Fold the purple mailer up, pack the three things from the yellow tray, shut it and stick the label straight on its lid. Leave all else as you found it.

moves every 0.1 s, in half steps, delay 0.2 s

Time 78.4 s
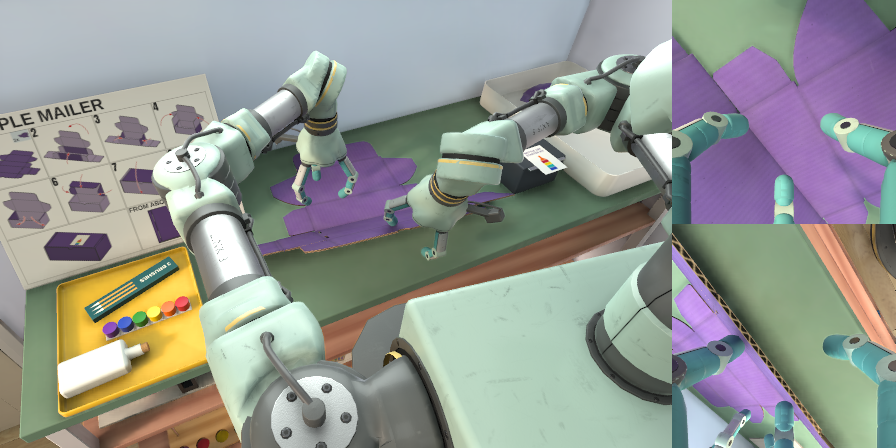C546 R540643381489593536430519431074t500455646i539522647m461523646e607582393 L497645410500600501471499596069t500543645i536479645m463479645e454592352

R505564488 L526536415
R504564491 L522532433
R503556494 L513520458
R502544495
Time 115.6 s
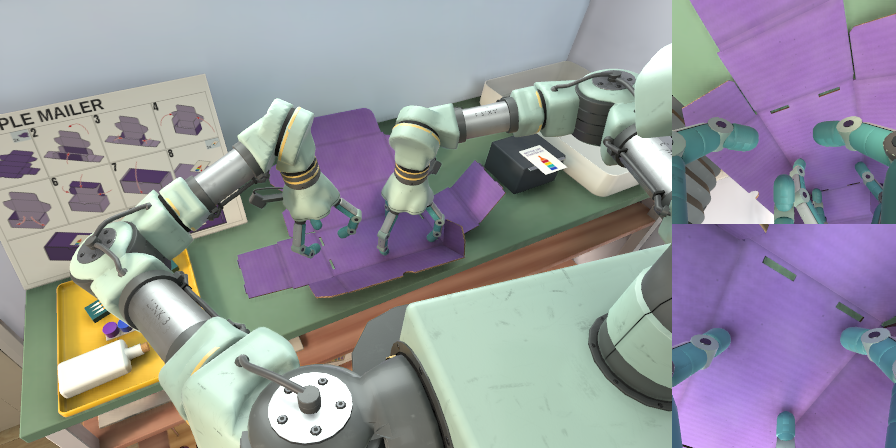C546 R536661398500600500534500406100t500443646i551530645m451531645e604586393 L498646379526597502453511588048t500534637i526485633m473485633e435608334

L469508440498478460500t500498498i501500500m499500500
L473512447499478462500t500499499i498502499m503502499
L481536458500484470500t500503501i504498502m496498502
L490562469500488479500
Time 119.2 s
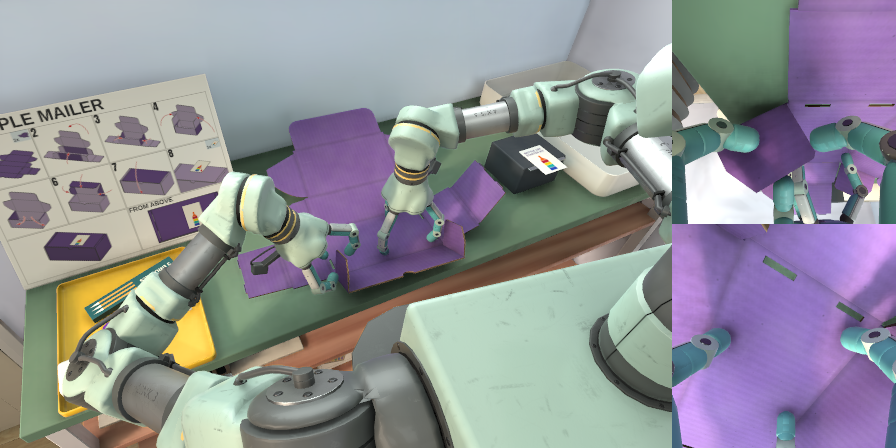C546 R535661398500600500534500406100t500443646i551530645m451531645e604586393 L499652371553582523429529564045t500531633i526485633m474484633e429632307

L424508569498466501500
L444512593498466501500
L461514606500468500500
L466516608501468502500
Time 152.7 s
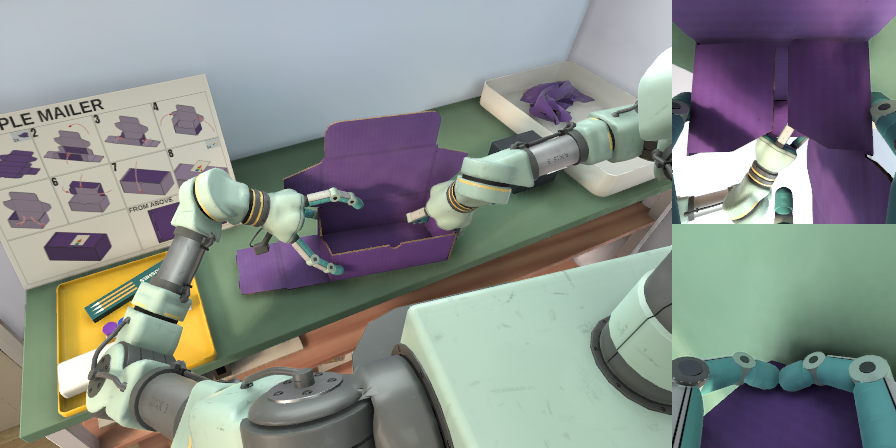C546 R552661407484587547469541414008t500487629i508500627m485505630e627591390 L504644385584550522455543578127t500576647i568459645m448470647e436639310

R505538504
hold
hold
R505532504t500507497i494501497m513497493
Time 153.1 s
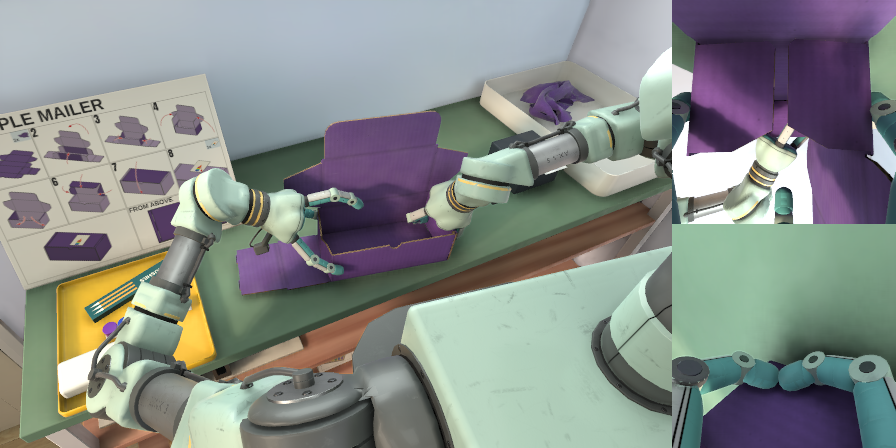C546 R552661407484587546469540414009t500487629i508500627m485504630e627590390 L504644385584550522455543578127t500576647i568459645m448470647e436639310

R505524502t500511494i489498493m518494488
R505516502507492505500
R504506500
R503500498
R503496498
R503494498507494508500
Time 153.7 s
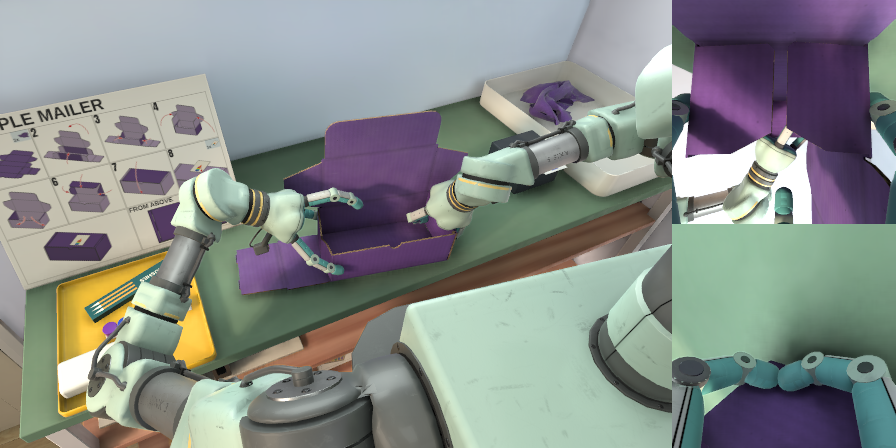C546 R552661407484587546469540414008t500488630i507500627m485505631e628590390 L504644385584550521455543578127t500575647i567458645m448470647e436639310

hold
hold
hold
hold
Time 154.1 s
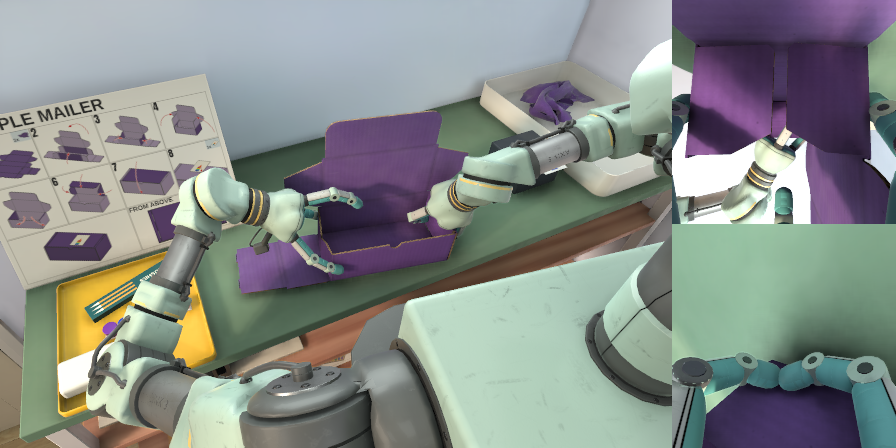C546 R552661407484587547469541414007t500489631i507500628m485505631e628590390 L504644386584550521455544578127t500575647i567458645m448470647e436639310

R501504497
R501510497t500507495i493500495m515495490
R501518497t500505495i495501496m513496491
R503526496t500504496i496501497m512496493
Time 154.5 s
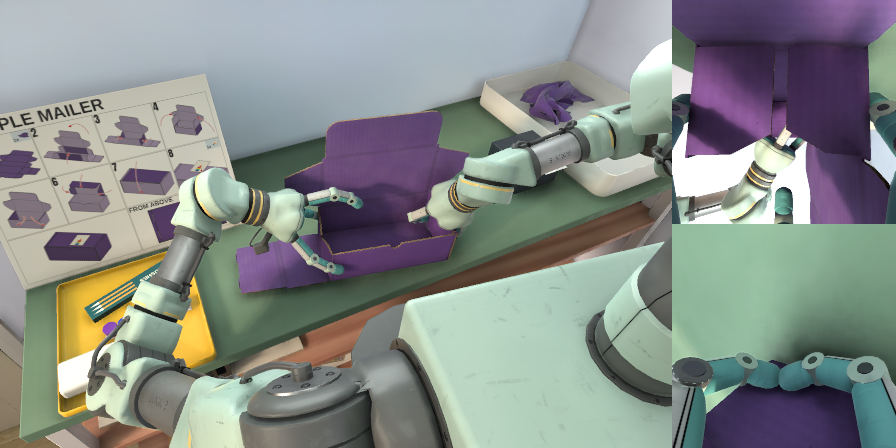C546 R552661407484586548469541414007t500489631i507500628m485505631e628590390 L504644386584550521455543578127t500575647i567458645m448470647e436639310

R503532498t500504497i497502498m511497494
R503534498t500504497i497503499m510498494
R503536498t500503498i498503500m509498495
Rm509499495
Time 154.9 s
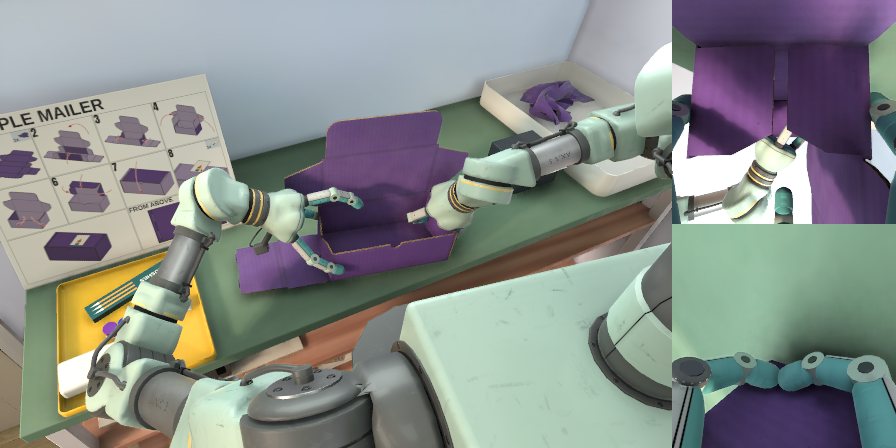C546 R552661407483587547468540414008t500487630i507500627m485505631e628591390 L504644385584550521455543578126t500576647i566458645m448470647e436639310

Rm509499496
hold
hold
Rt500504499m508500496
R504536500
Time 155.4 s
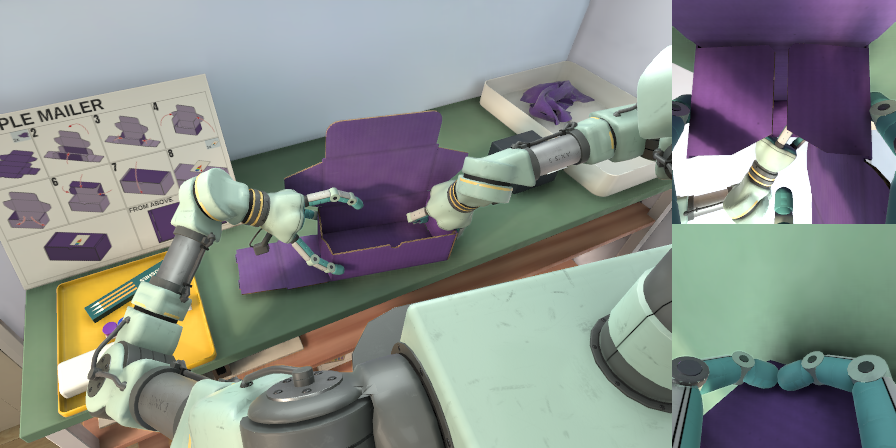C546 R552661407483587546468539414009t500486630i508499627m485504630e628591390 L504644385584550521455543578126t500576647i566458645m448470647e436639310

R504538500i499504501e507522496
R504540500m508500497
hold
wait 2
R504534500507494501500t500507497i495502498m512498494
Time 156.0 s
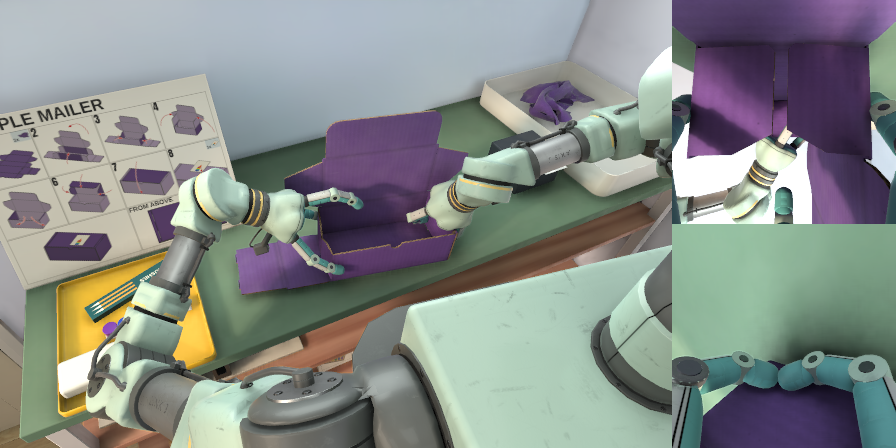C546 R552662407483587546468539414009t500486630i508500627m485504630e628590390 L504644385584550521455543578126t500576647i566458645m448470647e436639310

R504528500507496496500t500508496i493501496m513497492
R503518498507500492500m514497492
R503508498508502489500
R503500498508504489500i494501497
R503496498506504490500
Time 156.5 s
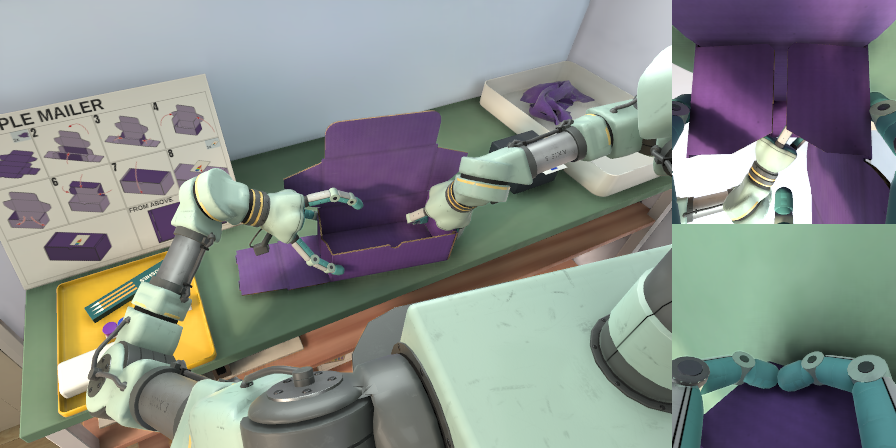C546 R552662407487588546470540414008t500487630i507500626m485504630e625589391 L504644386584550521454544578127t500576647i567459645m448470647e436639310

R503496496
R503496496
hold
hold
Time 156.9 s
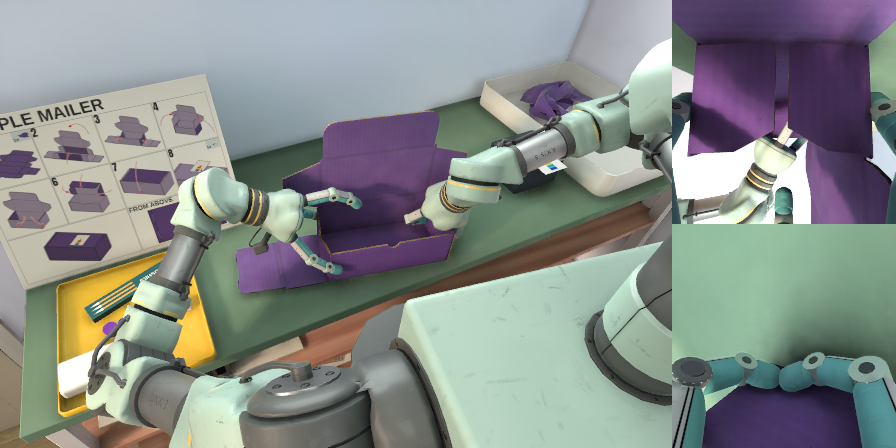C546 R552661407492588547470543415007t500489630i507501627m485505630e622587391 L503644386584550521455544578127t500576647i567460645m448470647e436639310

hold
hold
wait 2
R504500500
hold
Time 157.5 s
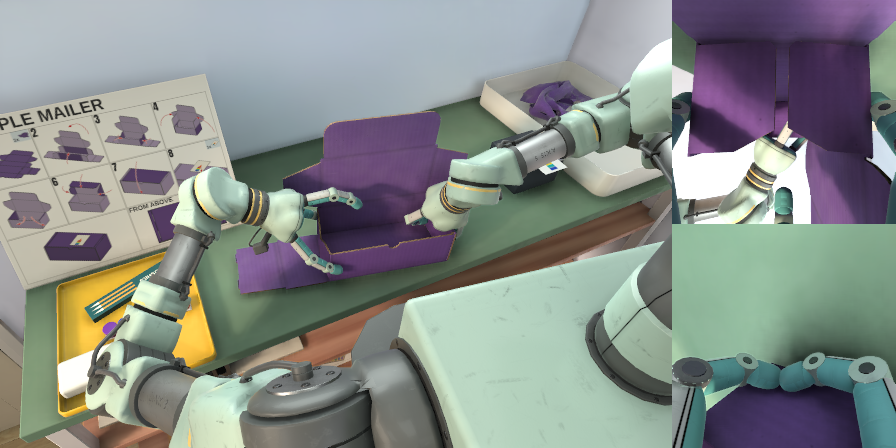C546 R552661407492587548470544415007t500489630i507501627m485506631e621587391 L503644386584550521455544578127t500576647i567460645m448470647e436639310

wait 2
R503504498
R503510498t500504497i496501498m512496493
R503520498t500503498i497501499m511496494
R503528498i497502499m510497495
R504532500t500502499i498502500
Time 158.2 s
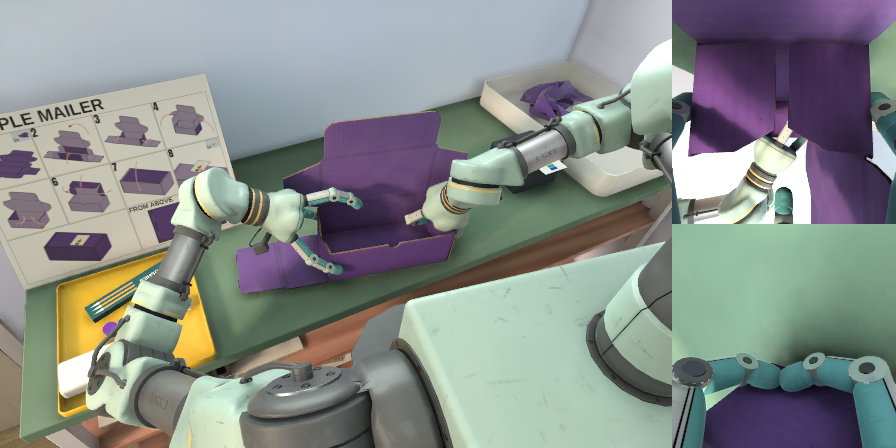C546 R552661407492587549470544416007t500489630i507501627m485506630e622587391 L503644386584550521455544578127t500576647i567460645m448470647e436639310

R504534500 L500498500
Rm509498497
Ri498503501
R506530499m509499497
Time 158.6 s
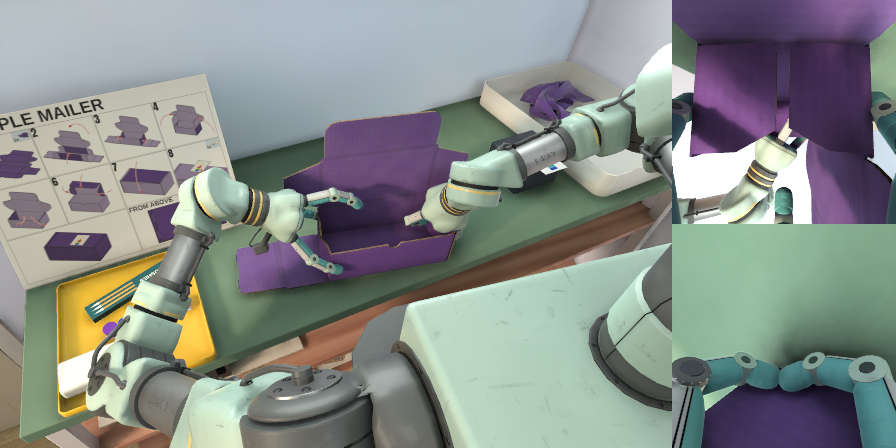C546 R552663407492587548469543415008t500488629i508500626m485505629e622589391 L504644385584550521455543578127t500577646i567460646m448470647e436639310

Ri499503501
Rt500502499
hold
hold
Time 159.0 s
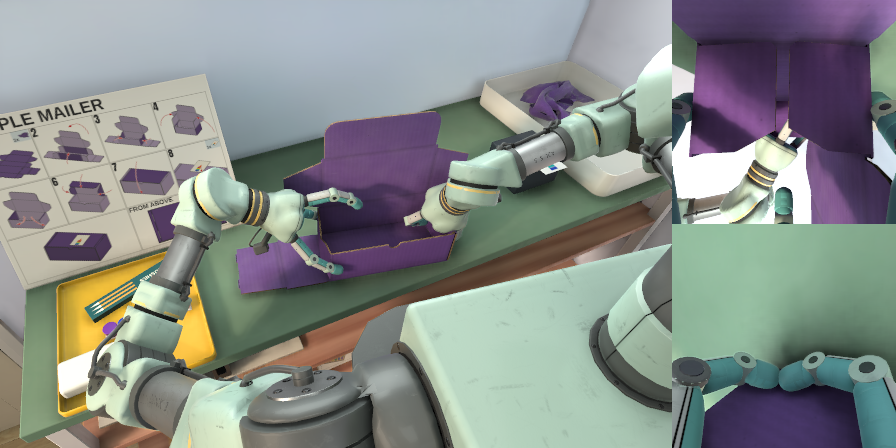C546 R552663407492588547469543415008t500487629i508500627m485505629e622589391 L503644385584550521455544578127t500577647i567460646m448470647e436639310

R503498501500500500500
hold
R501500502
hold
hold
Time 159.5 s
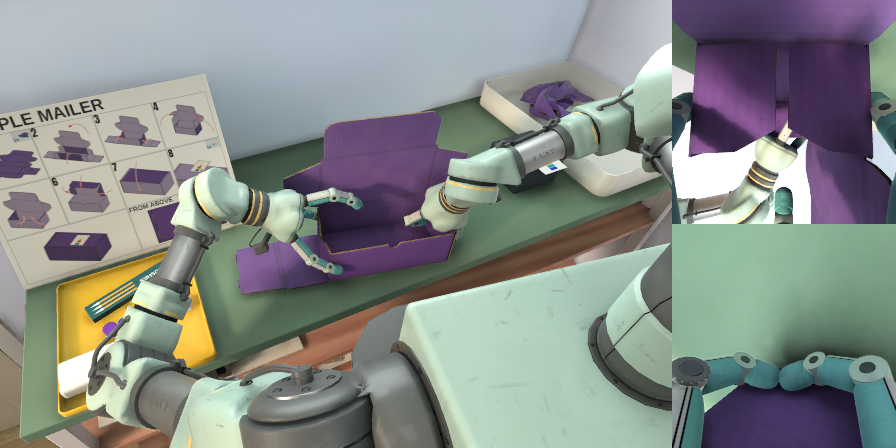C546 R552662407493589546469542415008t500488629i508501627m485506630e622588391 L503644386584550521455544578127t500576647i567460645m448470647e436639310

hold
R501498497500500500500
hold
hold
hold
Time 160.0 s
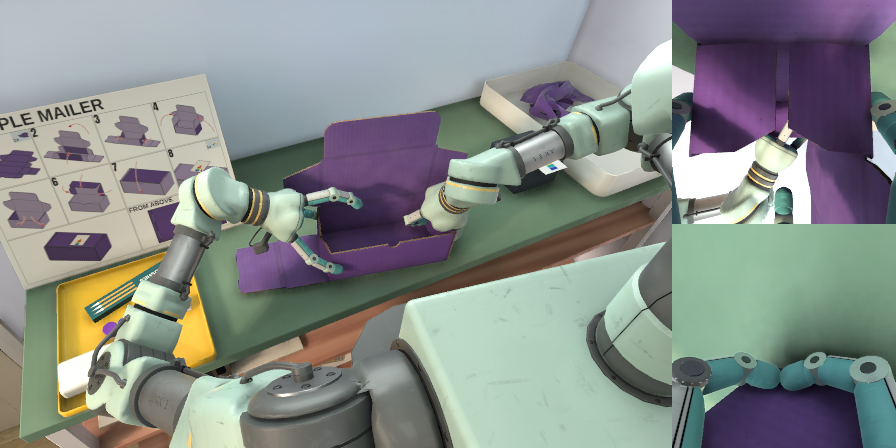C546 R552662407493588547469542415008t500488630i508501628m485506631e622588391 L503644386584550521455544578127t500576647i567460645m448470647e436639310

R501498497
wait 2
R502498499
Rm508498496 Lt500498500i498502501
Rt500498500i502504501m504500498 Lt500499500i499501500
Rt500491503i509508504m497504501 Lt500501500i501500500
Rt500487505i513510505m493506502 Lt500503500i502499500m498499500
Rt500489502i512509504m493506502 Lt500504500i503498500m496498500
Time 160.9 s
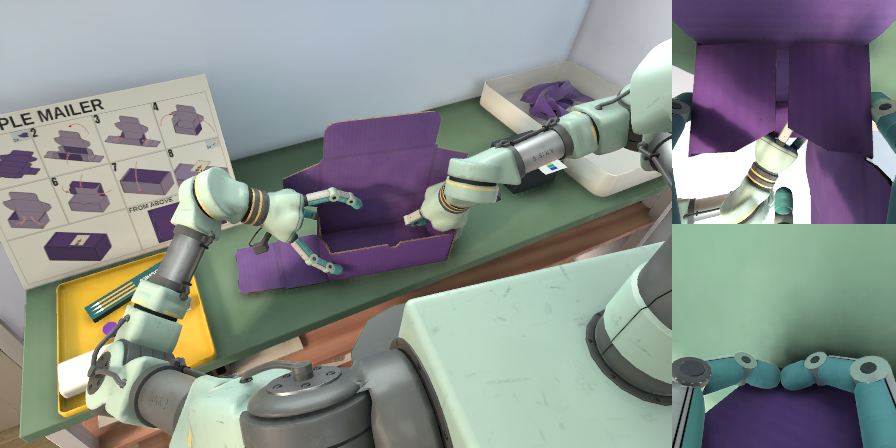C546 R552662407493588547469542415010t500487630i509503628m485506631e622588391 L503644386584550521455544578127t500577646i567460645m448470647e436639310

Rt500495500i507505502 Lt500504500i504498500m494497500
Lt500510497i509496497m481489499
Ri503503501 Lt500513494i511495494m477487495
Lt500508496i507497496
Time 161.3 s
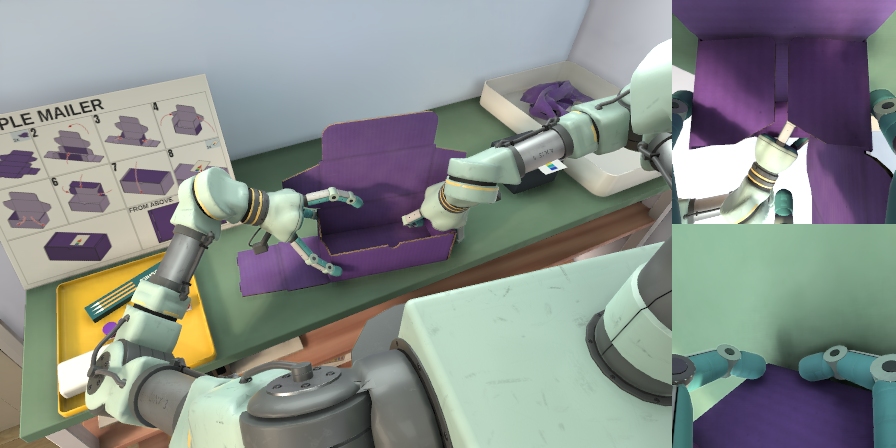C546 R552662407493588547469542415032t500475633i520511632m479512632e622588391 L503644386584550521455544578138t500582646i572457645m443467647e436639310

Ri503503501 Li502500499
Ri503503501 Li499501501m497498498
Lt500499500
Ri503503502
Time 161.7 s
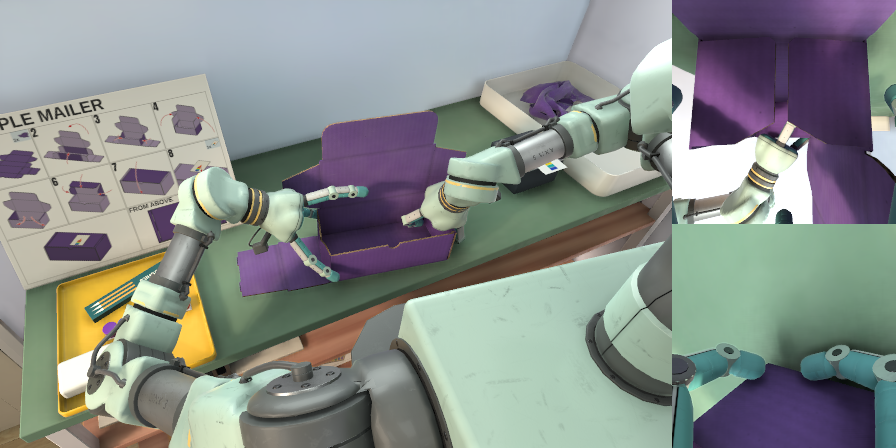C546 R552662407493588547469542415033t500475633i521511632m478513633e622588391 L503644386584550521455544578142t500592641i580454641m423456643e436639310

Lt500499500
Ri503503502
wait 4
R505504497504498500500i503503502
R507506496
R507496496
R505486497
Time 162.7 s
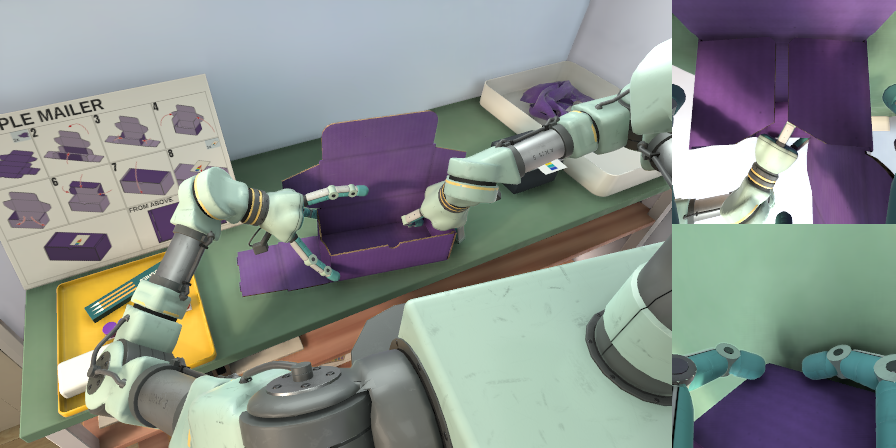C546 R552662407493588548470544415034t500475633i521512632m478513633e621588391 L503644386584550521455544578142t500591641i579455642m422455642e436639310

R503484498
hold
Ri499499499
Ri498498498
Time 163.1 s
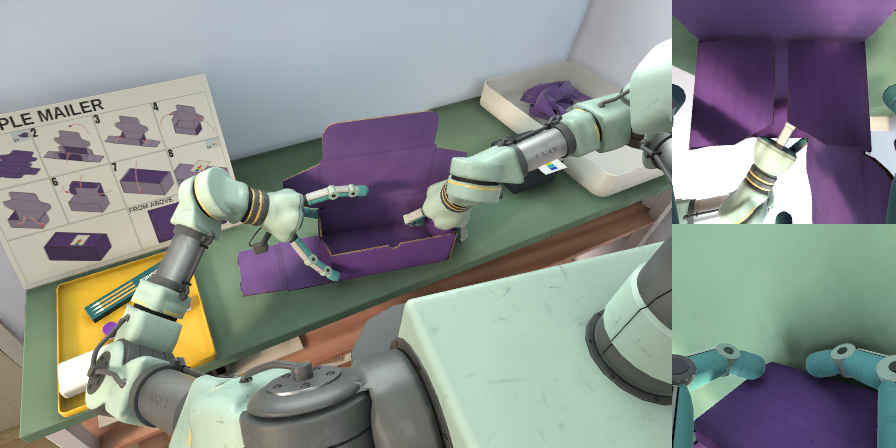C546 R552661407493588548470544415036t500475633i524515634m478513633e622587391 L503644386584550521455544578142t500591641i579455642m422455642e436639310

hold
R502498499
hold
Rt500494500i504502500m495503500 L499498498
R502496492496498500500t500490504i512507508m488507508 L491496496
R502496487491498500500t500484512i518510514m482510514 L480496493
R504494482486498499500t500476513i518510511m483510511 L466494489
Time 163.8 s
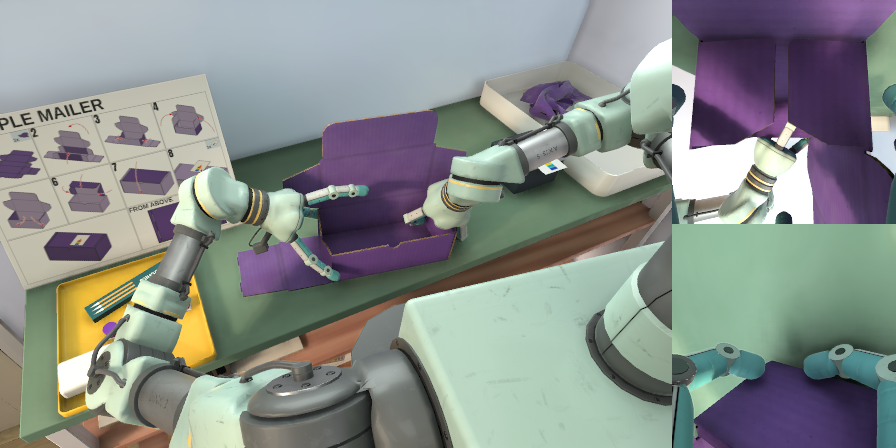C546 R552660407493587548470544415037t500474633i523513632m477513633e622587391 L503644386584550521455544578142t500591641i579455642m422455642e436639310

R505496477480500497500i517511507m485509506 L457494485
R508498473478500498500i522515505m491505502 L450494484
R510496472477500499500i523517504 L451496486502498499500
R511494471477498499500i524519502 L456496488
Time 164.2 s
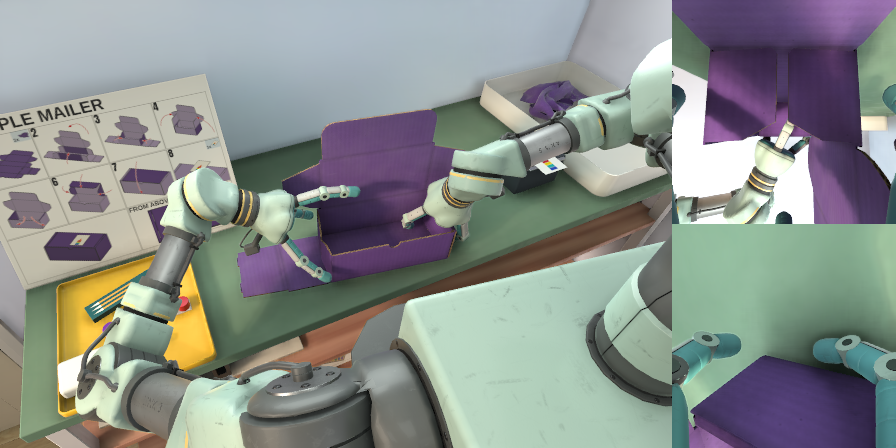C546 R552659404493591541471537412080t500448647i535517644m455526646e623586391 L497644384584550521455544578142t500591641i579455642m422455642e432637306

R511496471477498499500t500499500i523520500 L467496491
R508496477481500499500t500499500i521519498 L482496492
R503498485484500500500i515516497
R501496490487500498500 L501496497
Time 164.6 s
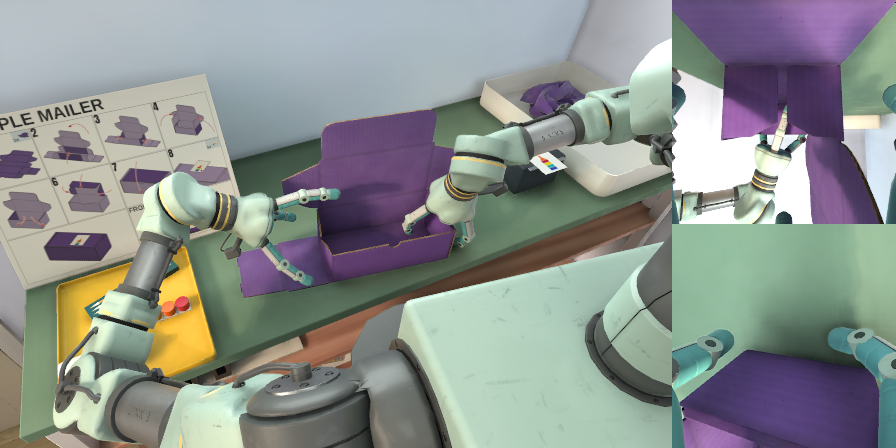C546 R553657400493595530472527408094t500446647i548525648m452528647e625585391 L491643383584549522454543578142t500591641i579455642m422455642e430635303

R499494494487500498500i502504498
R498492497489500497500i492494501
R498490497487500498500i487489502
R496492497489500497500i489490502
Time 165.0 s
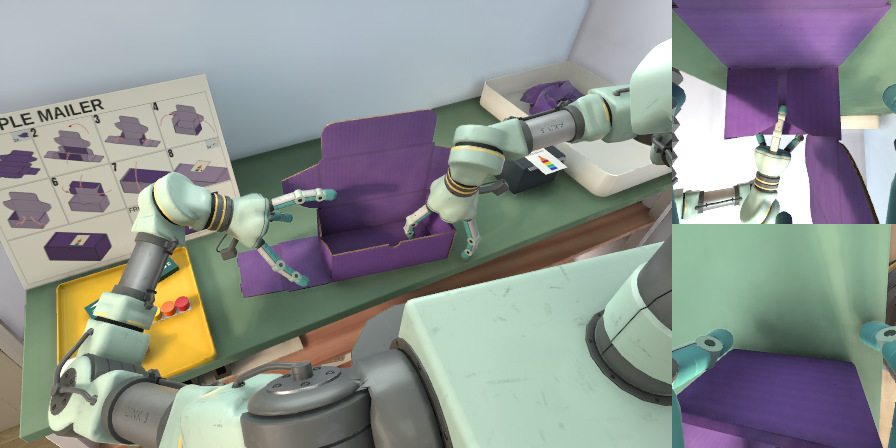C546 R553657398494597522473519406107t500445647i562540645m452528647e625585391 L490643382584550522454543578142t500591641i579455642m422455642e429635303

R496492497487500498500
R496494497489500497500i497497500
R498496497489500497500
R498504497494502494500
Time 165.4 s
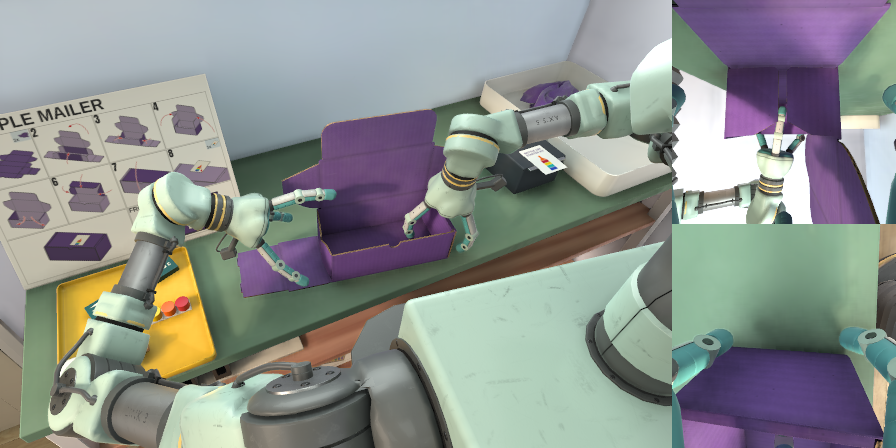C546 R553656398496599515473513405096t500445647i550529647m452528647e624584391 L490643382584550522454543578142t500591641i579455642m422455642e429635303

R500512496499502489500
R497522495502502483500
R493526495503502480500
R491524496503502480500
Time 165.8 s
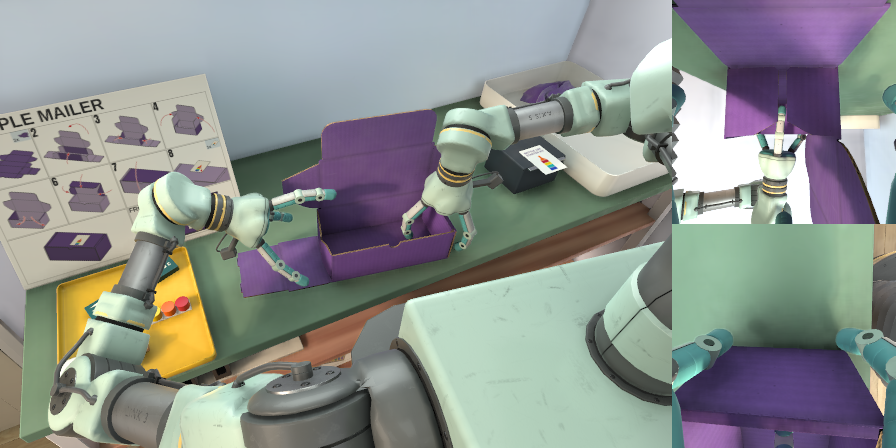C546 R552658397501599511473510404095t500445647i549528647m452528647e620584392 L490643382584550522454543578142t500591641i579455642m422455642e429635303

R491520496502502483500
Ri499500500
hold
Rm495502502
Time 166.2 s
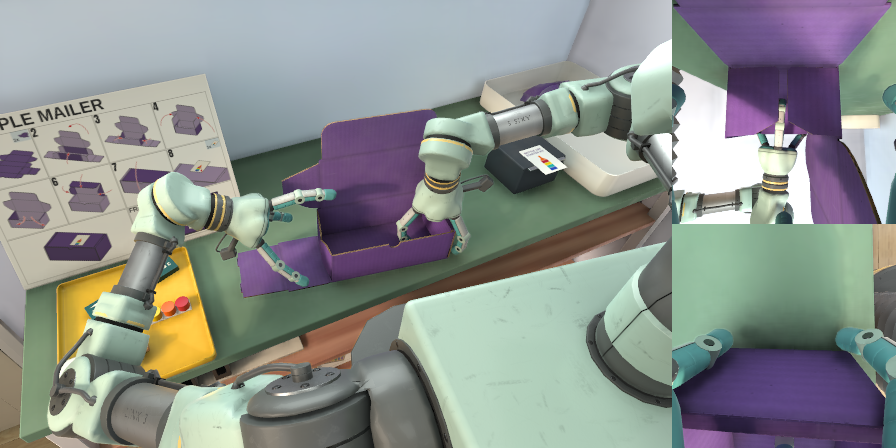C546 R551659397509599512473514405093t500445647i549527647m455526645e614584393 L490643382584550522454543578142t500591641i579455642m422455642e429635303

Ri497502500m495503502
Rm494503503
Ri497501500
Ri497501500m493504503
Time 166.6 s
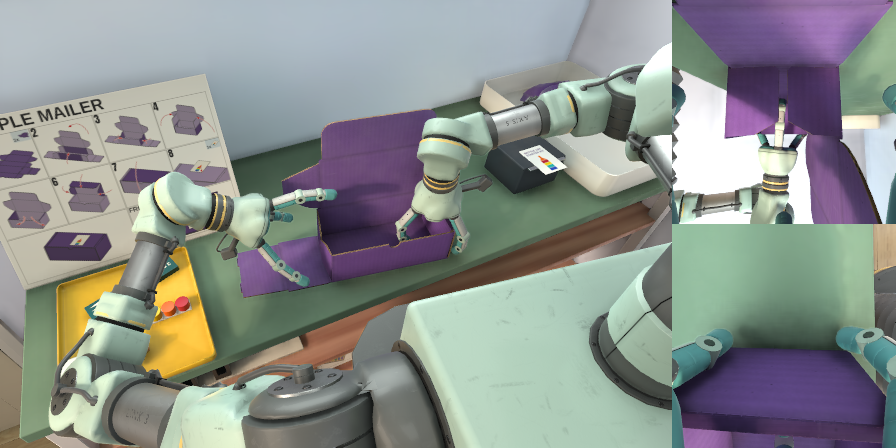C546 R551659397508599512473513405093t500445647i549528646m455526645e613584393 L490643382584550522454543578142t500591641i579455642m422455642e430635303

Ri497501500m492504503
Ri497501500m491505502 L501500502
Ri497501500m490505502
Rm489505502
Rm488506502
hold
Ri498501501m487506502
Rm486507502
Lt500499500i499500500
Rm485507501 Lt500497502i497501502m502501501
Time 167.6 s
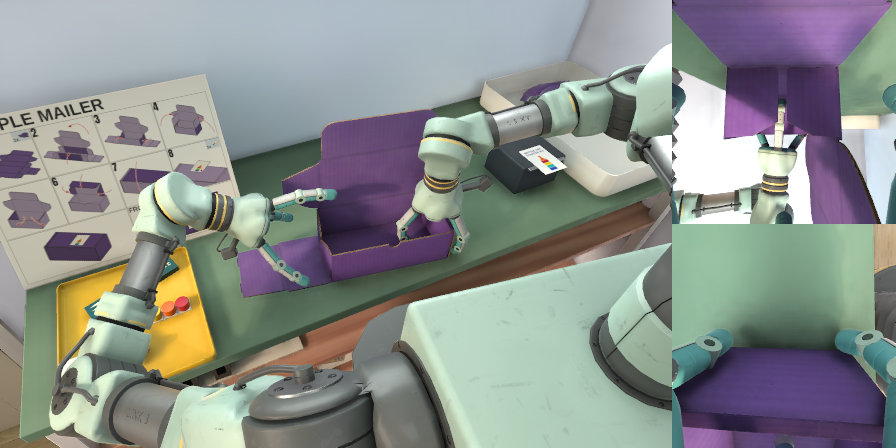C546 R551659397508599512473513405092t500445647i547528647m455526647e614584393 L490643382584550522454543578142t500590641i578455642m422455642e430635303

R501522497m484507501 Lt500494504i495503503m505503503
Ri499500500m484508500 Lt500493504i494504504m506504504
Rm483508500 Lt500494503i495503503
Rm482508500 Lm503502502
Rm482509500
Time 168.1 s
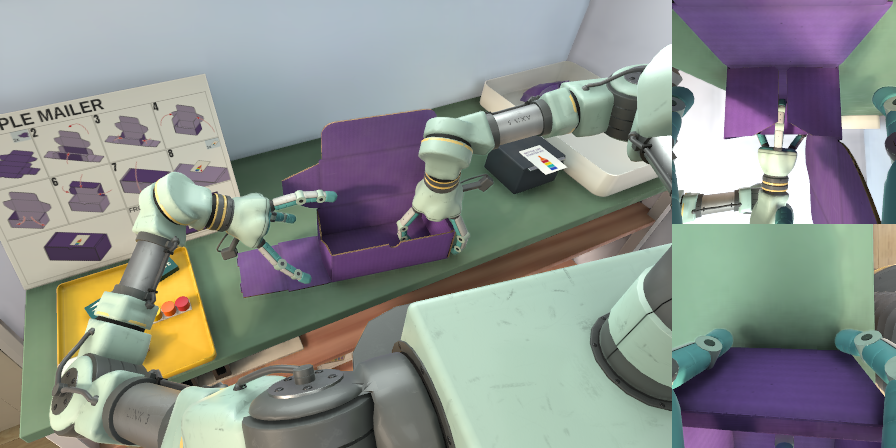C546 R551659397508599512473513405092t500445647i547528647m455526647e614584393 L490643382584550522454543578142t500583646i573458645m427458645e430635303

Rm481509500
Li498501500m502501500
Rm480509499 L497498499497498502500t500491500i491505500m509505500
Rm479510499 L496498500496494505500t500494501i496502501m503502501
Ri500500499 L493498499490490508500t500494502i492505503m508504503
Rm478510499 L492498498488486511500t500496500i495503500m505503500
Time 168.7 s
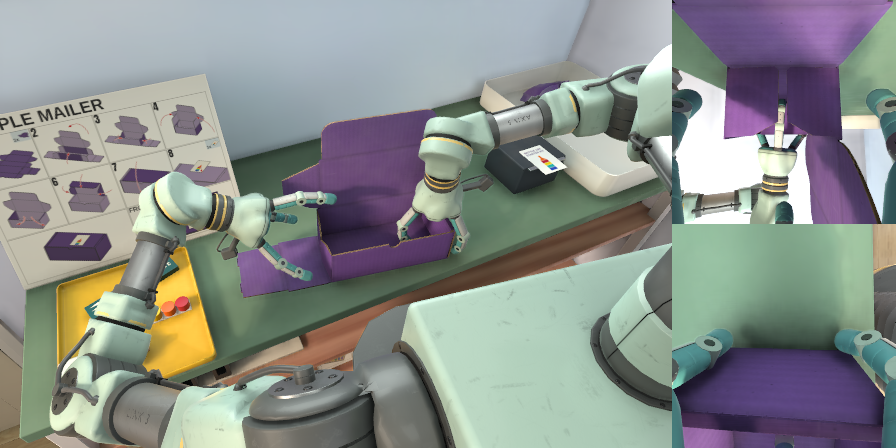C546 R551659397508599512473513405092t500445647i547528647m455527647e614584393 L490643382584550522454543578141t500579647i568461647m432461647e430635303

L490498499484482513500t500492499i492505499m508505499
Rm477511498 L489498497483480514500t500492498i494503498m506503498
Ri500501501m476511498 L489498497483480514500t500493499i498501499m502501499
L489498497483482514500t500495500i496502500m503502500
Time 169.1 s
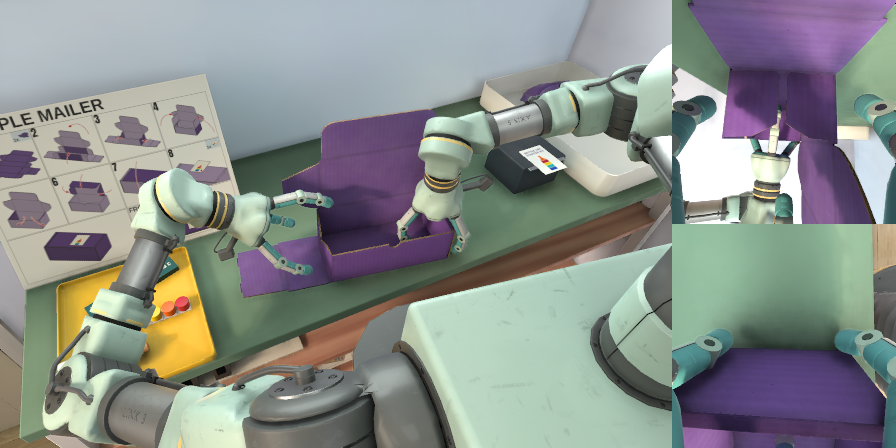C546 R551659397508599512473513405093t500445647i547528646m455527647e614584393 L488643382578557525445546570119t500569647i558467647m442467647e428633303

Ri500500501m475511498 L489498497483482514500t500495500i496503500m504502500
Rm475511497 L486500496483480514500t500499500i496503500m504502500
L486500496483480514500t500499500i496503500m504502500
Rm474512497 L485500494483480514500t500498500i496502500m504502500
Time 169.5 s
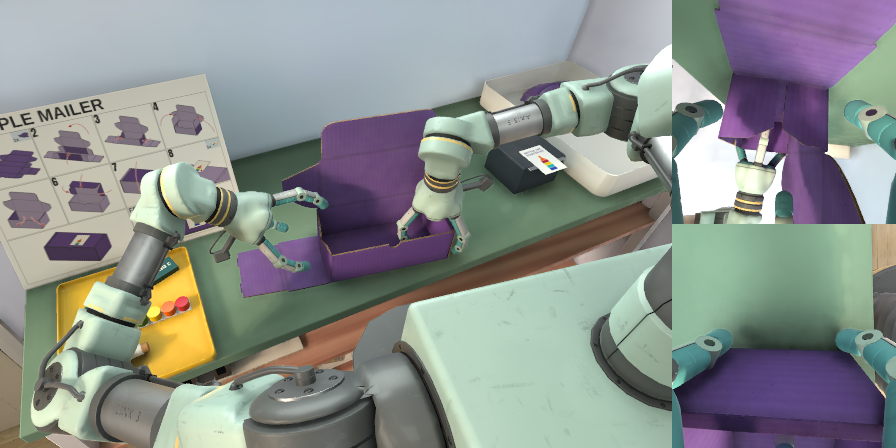C546 R551659397508599511473513405093t500445647i548528647m454527647e614584393 L486643382571566527434547558108t500561647i553469647m446469647e426629303

Rm474512497 L485502497483480514500t500497500i495502500m504502500
Rm473512497 L484502495483480514500t500496500i495502500m504502500
L482504496483480514500t500491500i495503500m504503500
L483502494483482514500t500496500i496503500m504503500
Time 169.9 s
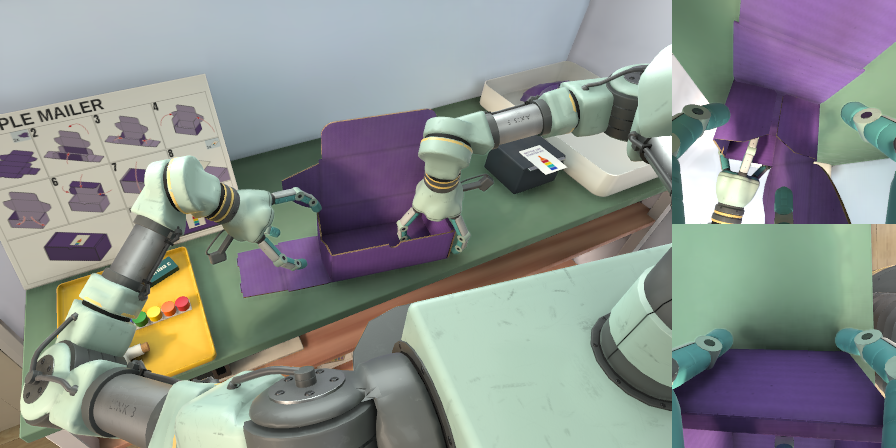C546 R551659397509599511473513405094t500445647i548528647m454527646e614584393 L484644381561574528424546545099t500559647i549472647m450471647e424626304

L481502495484482513500t500492500i496503500m504503500
Ri500500499m473512496 L481504495483482514500t500499500i496502500m504502500
Rm472512496 L481504495483480514500t500493500i495502500m504502500
L481504495483480514500t500496500i496502500m504502500
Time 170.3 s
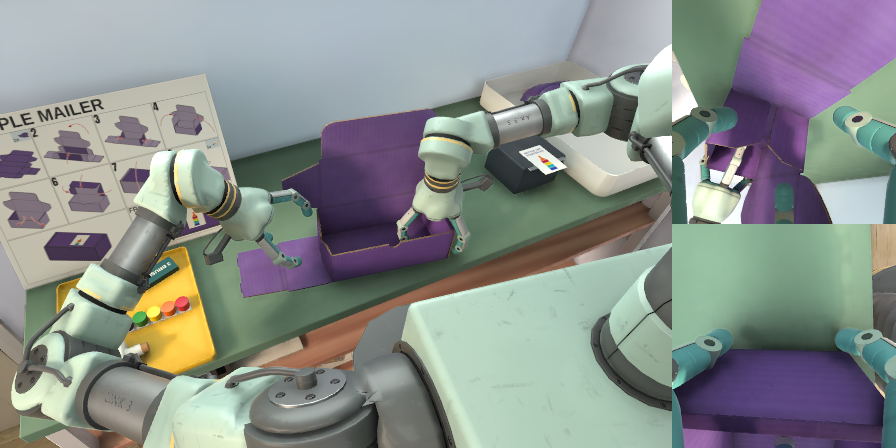C546 R551659397509599511473513405094t500445647i548528647m454527646e614584393 L481645380553580527417544534088t500553647i544475646m454474647e424624305

L480504493483480514500t500495500i496503499m504502500
L478506494483480514500t500495499i496503498m504502500
L477506492483480514500t500495497i496502496m504502498
L476506493483482514500t500495496i496502495m504503497
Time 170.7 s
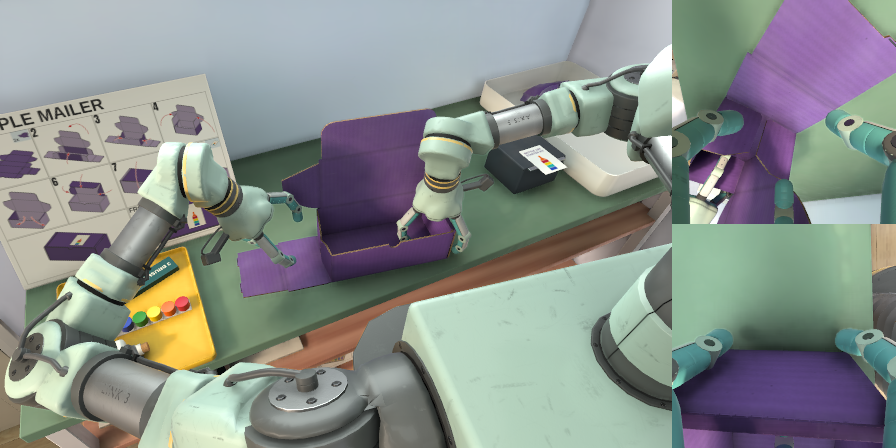C546 R551659397509599511473513405094t500445647i548528646m453527646e614584393 L478646379544587524410540520077t500547647i539477646m459476647e423620307

L476506490483482514500t500495494i496502494m505503494
Ri500501501m472512496 L476508490483482514500t500495494i497502495m505503494
L476510490484480516500t500495494i496502495m504502494
L475510491484480516500i499501498m503502496
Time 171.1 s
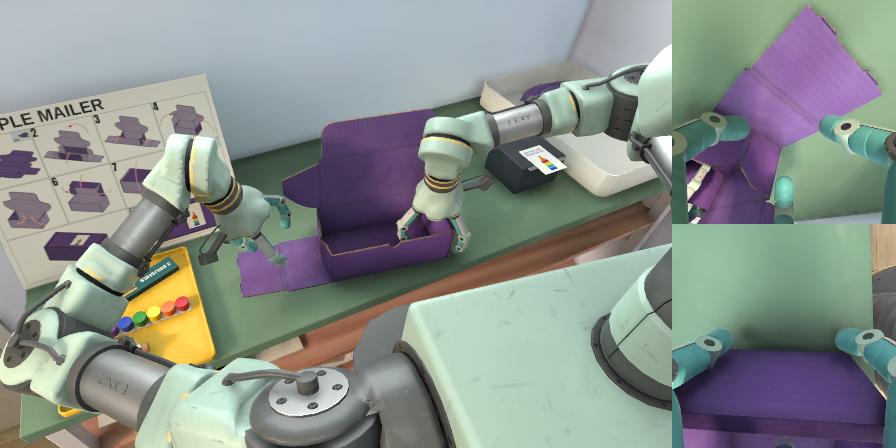C546 R551659397509599511473513405094t500445647i548528646m453527646e614584393 L473647378533593519406533504062t500539641i533481640m466480642e422616309

Ri499500500 L474510489483480514500t500498502i496502500m504502500
L474510489483480514500t500502502i497502496m503502496
L475512489483480514500t500498497i496502496m503502495
L477512492483480514500t500497493m502501495
